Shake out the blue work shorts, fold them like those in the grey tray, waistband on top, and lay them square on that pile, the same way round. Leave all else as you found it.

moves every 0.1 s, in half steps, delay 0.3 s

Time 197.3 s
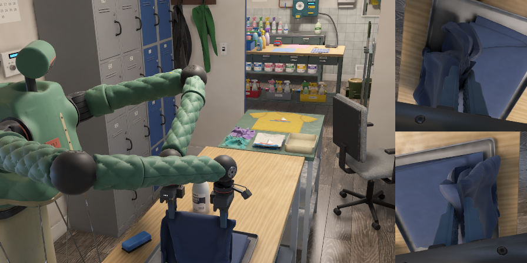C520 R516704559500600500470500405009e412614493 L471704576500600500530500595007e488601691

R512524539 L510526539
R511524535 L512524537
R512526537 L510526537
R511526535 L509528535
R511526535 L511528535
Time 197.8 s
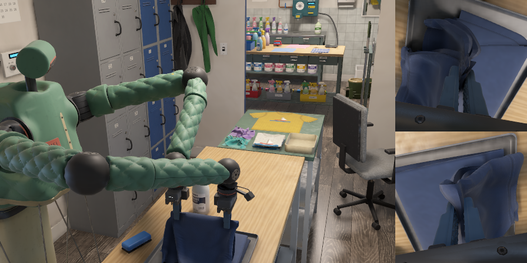C520 R520711569500600500470500405009e418618499 L474711586500600500530500595007e489604700

R511526535498500500500 L511528535498500500500e504524524
R511528533 L511528535
R509528533498498500500 L509528533
R509530533 L509530531
R511528531 L508530529498498500500
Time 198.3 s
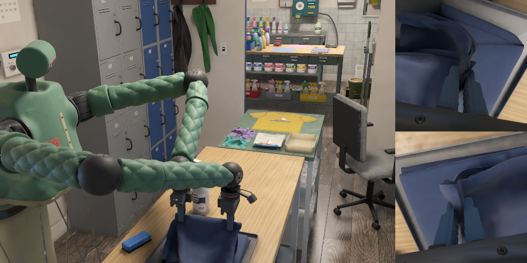C520 R523719578500600499470499405009e425623506 L478719594500600499530501595007e490609708

R508532527498500500500 L508532529
R508534527 L508534529498500500500
R508532527e527532545 L508534527e502526516
R508532527498500498500 L506534527
R508530527 L506530525498500500500
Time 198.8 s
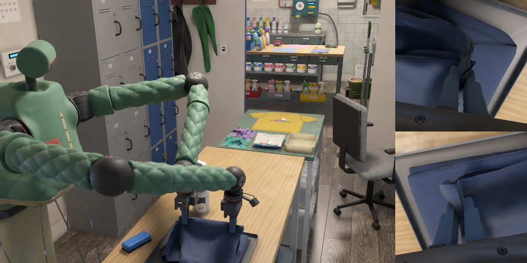C520 R526728586499600498470497405009e430628514 L481728602499600498530503595007e490614715

R508532527498500500500 L508532527
R508532529 L508532529498498500500
R508530527498498500500 L508530527498498500500
R503516518 L505518518
hold
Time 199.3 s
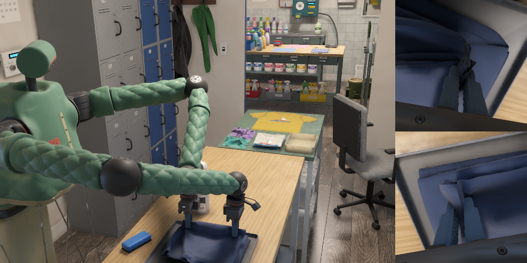C520 R529737593499600496470496405009e435633522 L484737610499600496530504595007e490619721

hold
R498502498
hold
hold
hold
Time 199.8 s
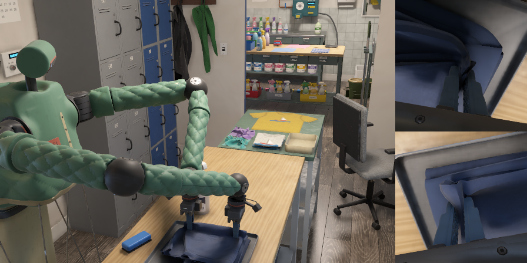C520 R530740596499600495470495405009e437636527 L485740613498600495530506595008e490622725

hold
R498496502500500500540 L498496502500500500540
R499494504500500500540 L499492504500500500540
R499494506502500500540 L499494504502500500540
R498494502502500498533 L498494502502500500540
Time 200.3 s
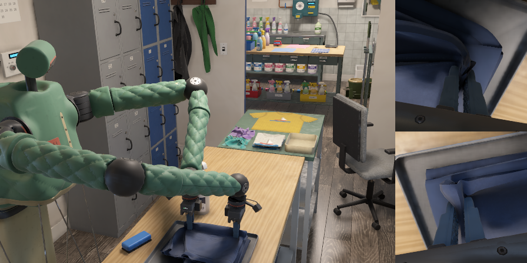C520 R530740596498600495470494405009e437636527 L485740613498600495530506595008e490622725

R499492506 L499492506e501498494
R500488514 L502486512
R503482522500500500500 L505482519
R505476523 L506478525
R507468521 L505470523
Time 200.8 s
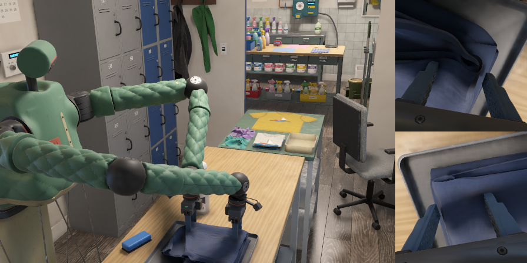C520 R531739598499600495470495405061e438636528 L485740615498600495530505595061e489621726

R505458518 L505460518
R501444508 L501444508
R498436502 L498436500e495474505
R498454498 L495454497
hold
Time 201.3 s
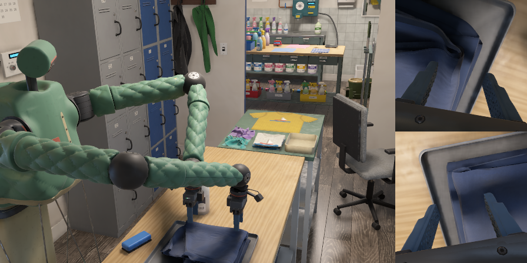C520 R533732604498600495470495405061e439633531 L488732620498600495530505595061e487617733

R498496498
hold
L498498500
hold
R493494497
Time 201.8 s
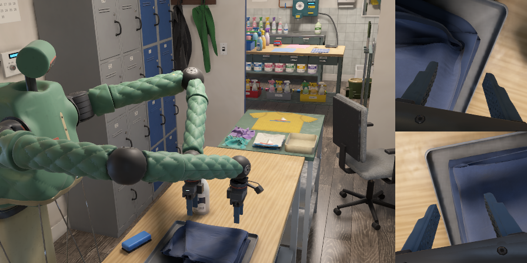C520 R533725603499600495470495405061e439629531 L487725620498600495530505595061e486612735

L495496497
R493496497 L495496497
hold
hold
hold
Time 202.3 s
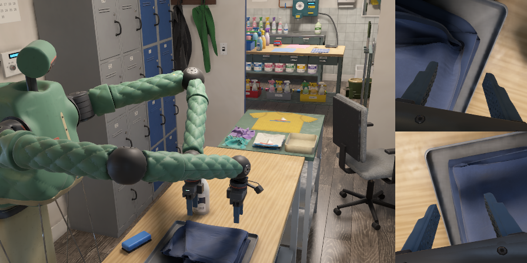C520 R532725603499600495470495405061e439628530 L487725620498600495530505595061e486612735

R495462481502500500540 L489466494502500498540
R494428462504500499540 L480432487504500497540
R495404450506502497540 L475412481506502497540e497456480
R491408451506500497540 L471414482506502499530e497458478
R494412448506500499522 L474416486506500499500e496460484
R498420446504500499500 L473422492e493464493
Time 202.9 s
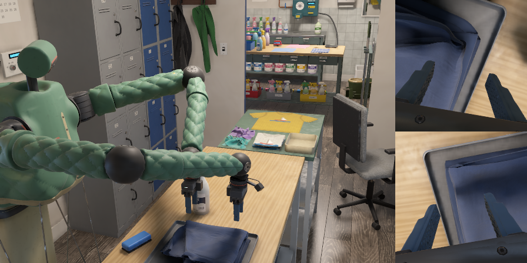C520 R532719600499600496470496405066e437625526 L486719619499600496530504595080e486609735

R501424441 L467422497502500500500
R501424437 L464422499
R500422433 L460420500
R498424432e485476484 L457422498e490468501
R498424432 L457422498e488466500
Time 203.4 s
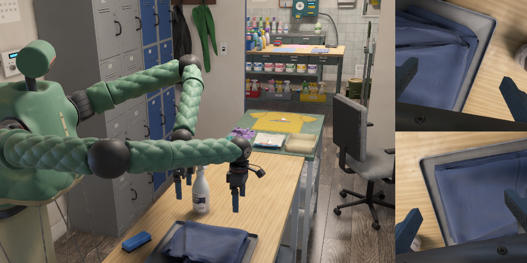C520 R532697586500600500470500405110e429615515 L479698616500600500530500595110e483596734

R498424434 L459422498e488468500
R500424433 L459424498e488470500
R501424435 L459422498
R501424435 L460422500
R499430437 L462428500
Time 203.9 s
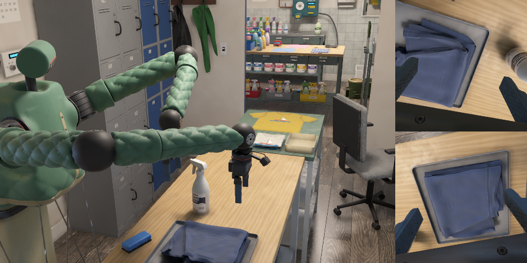C520 R532678569500600500470500405110e422605507 L469679616500600500530500595110e479586736

R498452460 L473452498
R498482484
hold
hold
L498498500
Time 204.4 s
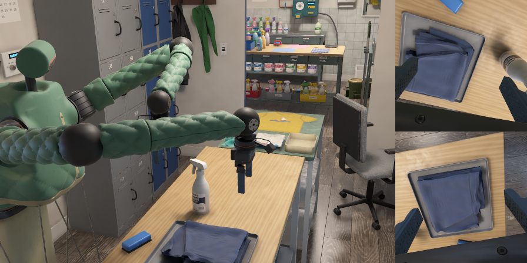C520 R533661554500600500470500405110e416599502 L460661616500600500530500595110e474577738

hold
hold
hold
R496496499
hold
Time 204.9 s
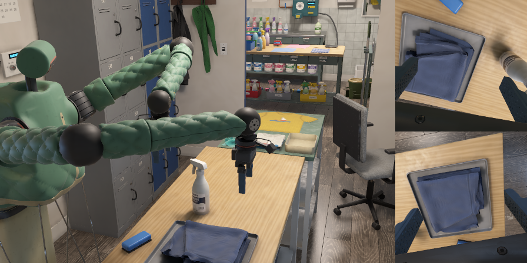C520 R534661554500600500470500405110e416599502 L461661616500600500530500595110e474577738

hold
hold
hold
hold
hold
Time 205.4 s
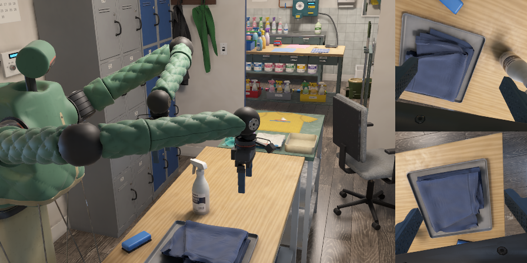C520 R533661554500600500470500405110e416599502 L460661616500600500530500595110e474577738

hold
hold
hold
hold
hold
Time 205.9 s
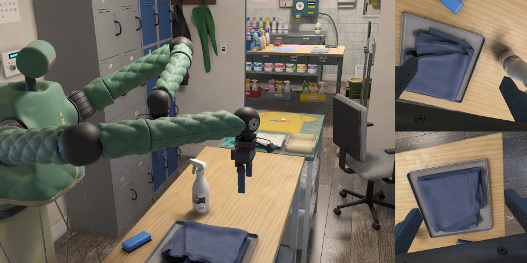C520 R533661554500600500470500405110e416599502 L460661616500600500530500595110e474577738

hold
hold
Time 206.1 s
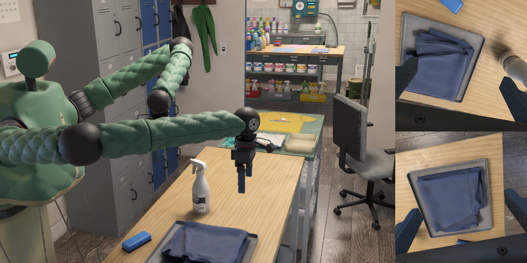C520 R533661554500600500470500405110e416599502 L460661616500600500530500595110e474577738

hold
hold
hold
hold
hold
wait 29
done
